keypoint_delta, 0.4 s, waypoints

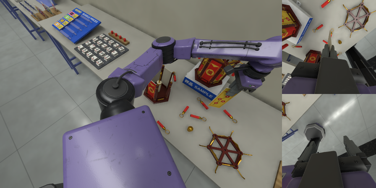R 411 359 -362, 0 100 0, 36 0 -93, 94. L 396 433 288, 0 100 0, -26 0 -97, 7. Base. Head 69 57. Camera 712, 0 84 54, 100 0 0

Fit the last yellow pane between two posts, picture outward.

R500500500 L373544541505500506492500494 B500500500
